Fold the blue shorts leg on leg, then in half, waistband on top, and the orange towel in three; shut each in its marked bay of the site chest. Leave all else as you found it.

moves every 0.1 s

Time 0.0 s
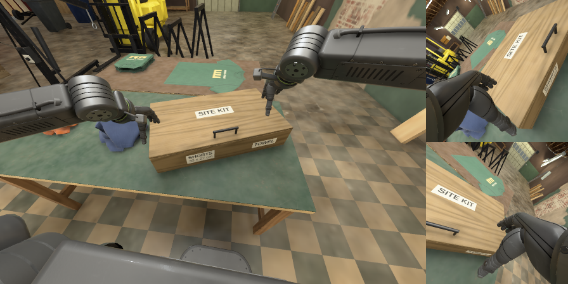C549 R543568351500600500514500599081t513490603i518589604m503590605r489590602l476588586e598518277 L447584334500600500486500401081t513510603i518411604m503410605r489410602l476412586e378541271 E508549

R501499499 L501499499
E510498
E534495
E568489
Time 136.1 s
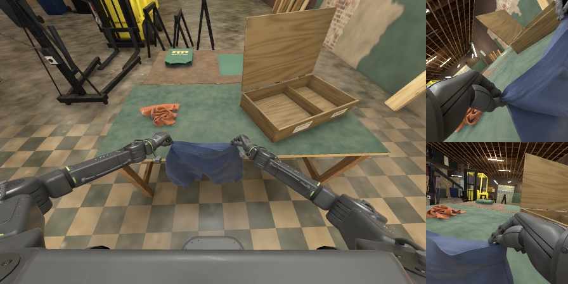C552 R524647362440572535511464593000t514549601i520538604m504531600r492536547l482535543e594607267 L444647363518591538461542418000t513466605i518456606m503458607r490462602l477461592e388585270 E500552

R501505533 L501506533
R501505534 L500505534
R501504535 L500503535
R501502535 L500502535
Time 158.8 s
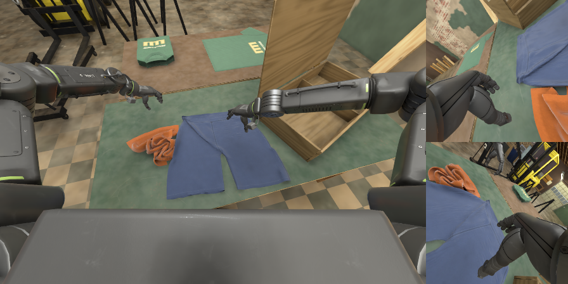C560 R526623342500600500430500571081t512489603i518589604m503590605r489590602l476588586e602542296 L429628375500600500429500430053t513494605i518428605m503428605r489427602l477426592e403544298 E500560

hold
hold
hold
hold
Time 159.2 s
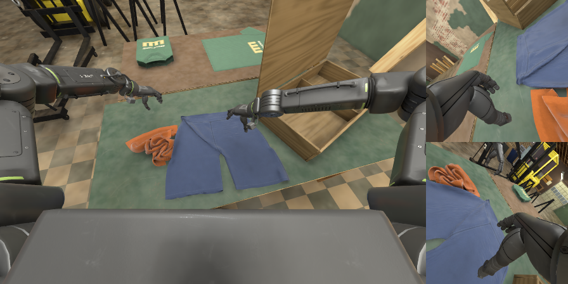C560 R525623342500600500430500571081t512489603i518589604m503590605r489590602l476588586e600542296 L427628375500600500429500430053t513494605i518428605m503428605r489427602l477426592e401545297 E500560

R499501499 L499501499
R500506499e499507501 L501506499e502509502
R501515499e499515501 L502514499e502517502
R501525498e498524502 L501524499e503526502
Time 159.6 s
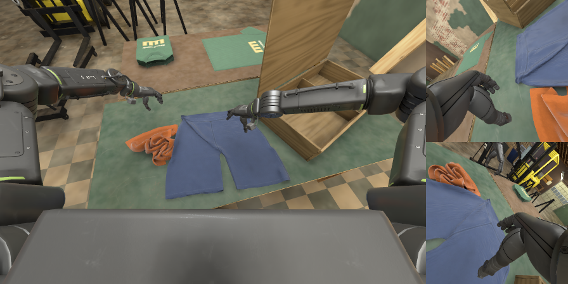C560 R525624342500600500430500571081t512489603i518589604m503590605r489590602l476588586e600542296 L428629375500600500429500430053t513494605i518428605m503428605r489427602l477426592e401545298 E500560

R501528498e498527501 L500527499e502529502
R500529499e499528501 L500528499e502530501
R500526499e499528501 L500526498e501529501
R500523499e499524501 L500522498e501526501
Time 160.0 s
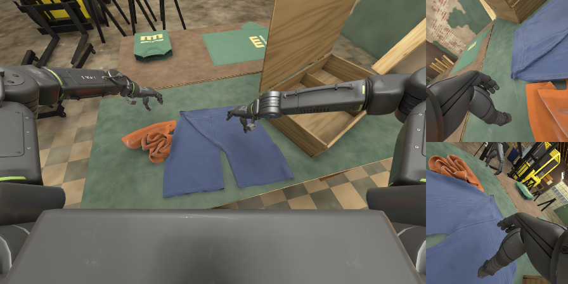C560 R525625342500600500430500571081t512489603i518589604m503590605r489590602l476588586e600543296 L428630375500600500429500430053t513494605i518428605m503428605r489427602l477426592e401545298 E500560

R500515499e499517500 L500515498e501519500
hold
R500501498 L501501499
L501498499
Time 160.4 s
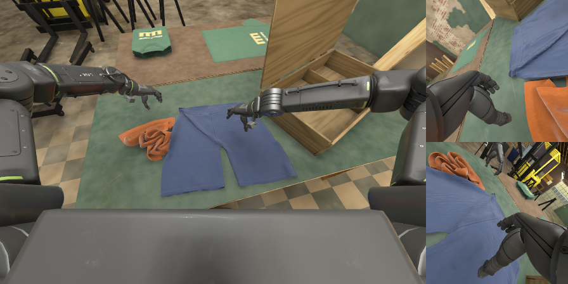C560 R525622342500600500430500571081t512489603i518589604m503590605r489590602l476588586e600542296 L428627375500600500429500430053t513494605i518428605m503428605r489427602l477426592e401544297 E500560

hold
hold
hold
E504503
E513507
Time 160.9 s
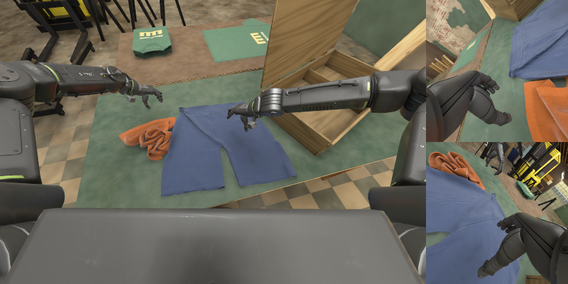C561 R526622342500600500430500572081t512489603i518589604m503590605r489590602l476588586e601542295 L429627375500600500428500430053t513494605i518428605m503428605r489427602l477426592e402544298 E500560

E518510
E515508
hold
hold
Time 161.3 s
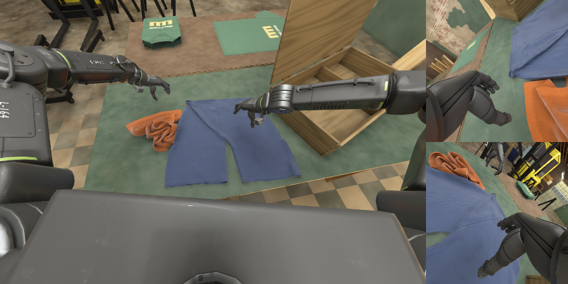C562 R532622341500600500435500576081t512489603i518589604m503590605r489590602l476588586e604541289 L437627380500600500424500434053t513494605i518428605m503428605r489427602l477426592e406543305 E504562

hold
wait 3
R493500494500499500500t500509501i500497501m500496500r500497500l500498501 L503500499500501500500t500498500i500502500m500502500r500502500l500502500
R485502488500497500500t500514501i500491501m500491500r500491500l501494503 L505500499t500492500i500505500
R473503480500495500500t500515501i500488501m500488500r500489500l501492504 L509500500500502500500t500498500i500502500e503508503
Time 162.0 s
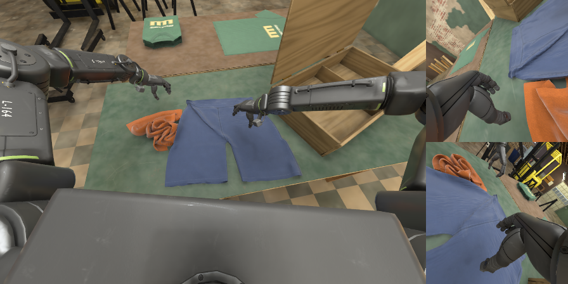C562 R529622338500600500433500575071t512500604i518582606m503584605r490584602l477584588e604542290 L438627380500600500424500435047t513490605i518431605m503430605r489429602l477428592e406543305 E504562

R465504474500493500500t500507500i500488500m500488500r500489500 L512501501500503500500t500491499i500505500m500503500
R459505470500492500500t500506500i500499500m500498500r500494500l500495503 L514501501500504500500t500502500i500499500m500501500
R457506468500491500500t501523498i500491500m500495500r500495500l500494502 L514502501500504500500
R457506468500491501500t500501500i500497500l500498501 L514501501501504500500m500499500
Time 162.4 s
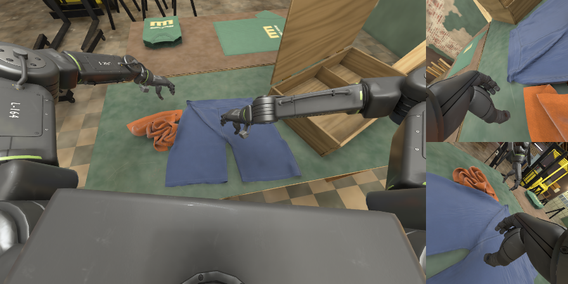C562 R515625329501600500426501568047t513515604i518573606m503576605r490575602l477575592e599547294 L443628381500600499421499439046t513490605i518431605m503431605r489429602l477428592e408546306 E504562

R458506468500491501500t501511499i500492500m500494500l500498501 L514501501501504500500e506509505
R457505468500492501500t500489500i500502499m500498500 L515501501500504500500
R458506469500492500500t500492500e470514517 L515501501500504500500
R457505469500492500500i500503500m500501500e466512517 L514501502500503500500e508511505
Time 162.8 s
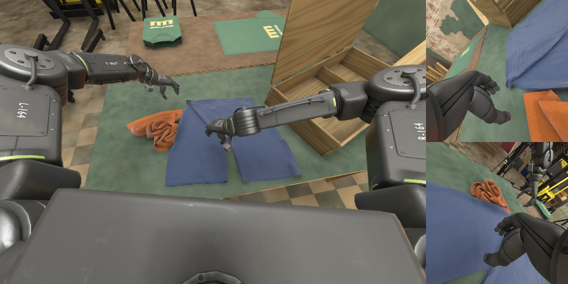C562 R500627318500600500420500560052t513508604i518572605m503572605r490574602l477575592e590552300 L448629382500600500418500443048t513491605i518431605m503430605r489429602l477428592e411548308 E504562

R458506469500491500500e464512516 L514501501500503500500
R458505468500491501500e464513514 L514501501500503500500
R458505469500491501500 L515501501500504500500
R458505468500492501500 L515501501500504500500
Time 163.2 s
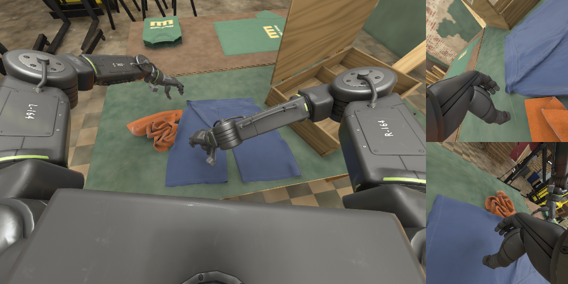C562 R485629307500600500414500551055t512506604i518573606m503573605r490574602l477575592e577557305 L453630383500600499416499446048t513491605i518431605m503430605r489429602l477428592e413551309 E504562

R458506469500492500500 L515501501501504500500
R458506468500491500500 L515501501501504500500
R458505469500491501500e457511505 L514501501500504500500
R458505469500491501500 L515501501500504500500
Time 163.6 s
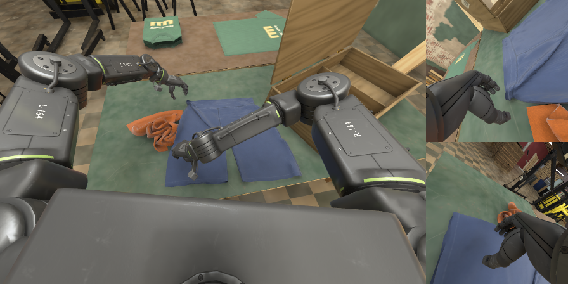C562 R470631296500600500409500542055t512506604i518573606m503573605r490574602l477575592e562562308 L458630383500600500413500450048t513491605i518431605m503430605r489429602l477428592e417553311 E504562

R458505469500492501500 L515501501500504500500
R458505468500492500500e459522495 L515501501501503500500
R460505469501492500500e464531490 L514501501500503500500
R466504473501493501500e473534488 L512501500500503500500
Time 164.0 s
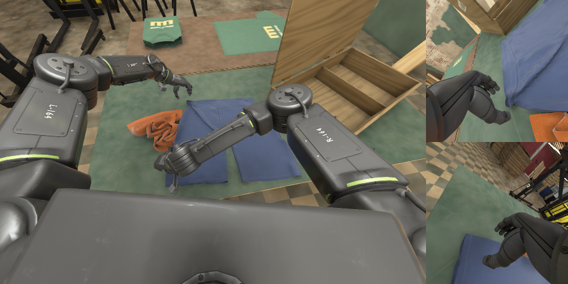C562 R456633286501600500405501533055t512506604i518573606m503573605r490574602l477575592e547569307 L463631384500600500411500454048t513491605i518431605m503430605r489429602l477428592e421554312 E504562

R474503480500494501500e481530488 L510500500500503500500
R485501488e490519492 L507499500
L504499499
R499500498
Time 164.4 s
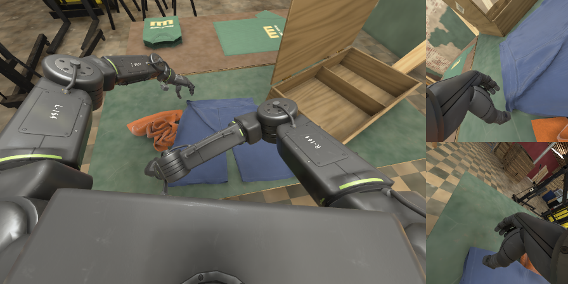C562 R450634282500600500404500529055t512506604i518573606m503573605r490574602l477575592e541576304 L465631385500600500410500456048t513491605i518431605m503430605r489429602l477428592e423555313 E504562

hold
hold
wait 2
R502499499 L502499499
hold
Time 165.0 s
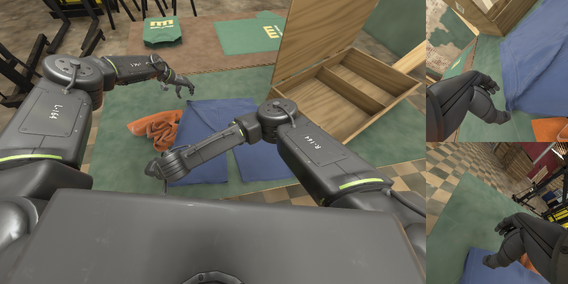C562 R450634282500600500404500529055t512506604i518573606m503573605r490574602l477575592e542577304 L465632385500600500410500456048t513491605i518431605m503430605r489429602l477428592e423555313 E504562

hold
R501500500
hold
hold
R502501500 L502502498
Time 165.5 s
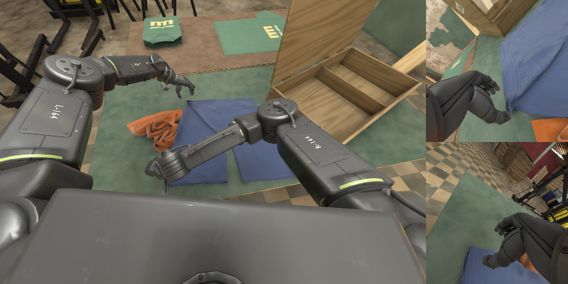C562 R450634282500600500404500529055t512506604i518573606m503573605r490574602l477575592e542577304 L465632385500600500410500456048t513491605i518431605m503430605r489429602l477428592e424556313 E504562

R503504501500498500500e506507498 L504506498
R505508502500497500500e509512496 L506511498
R506511502500496500500e511514495 L508515497
R506514502500496500500e510514495 L508517497
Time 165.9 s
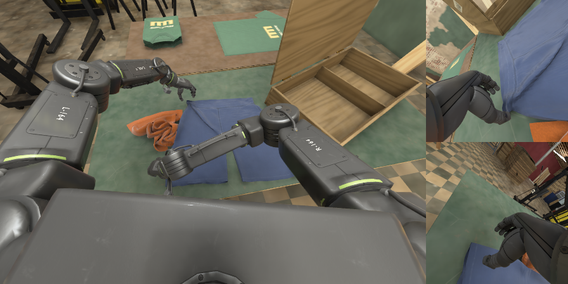C562 R452637283500600500403500525055t512506604i518573606m503573605r490574602l477575592e544580303 L467636385500600500410500456048t513491605i518431605m503430605r489429602l477428592e425558313 E504562

R505515502501496500500e508514494 L507518497
R504516502501496500500e507514494 L505519498
R502516500e506515492 L503519498
R501518500500498500500e505519490 L502519498
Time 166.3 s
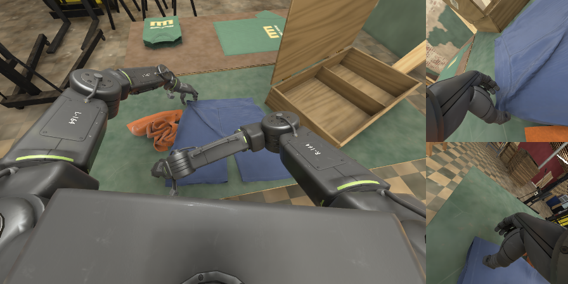C562 R452643284500600500402500521055t512506604i518573606m503573605r490574602l477575592e546585300 L468643384500600500410500456048t513491605i518431605m503430605r489429602l477428592e429564313 E504562

R501518499e505522487 L501518498
R501516499e504519489 L501516498
R501513499e503512492 L501512498
Re501505497 L501507498
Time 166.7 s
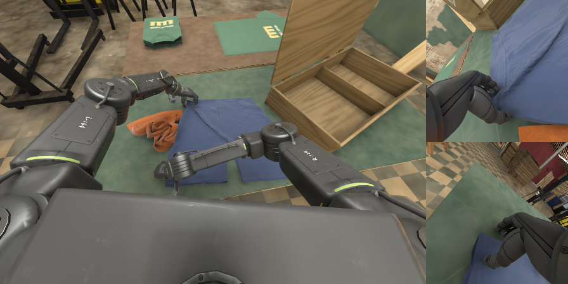C562 R453648284500600500402500520055t512506604i518573606m503573605r490574602l477575592e547591297 L468648384500600500410500456048t513491605i518431605m503431605r489429602l477428592e432569313 E504562

hold
Lm500499501
hold
Li500499501
Rt501504501i500498500m500497500r500498500l500498500 Lt500498500i500503501m500502501r500503500l499502500
Rt501506500i500496500m500495500r500496500l500496500 Lt500496499i500505500m500504500r500505500l499504500
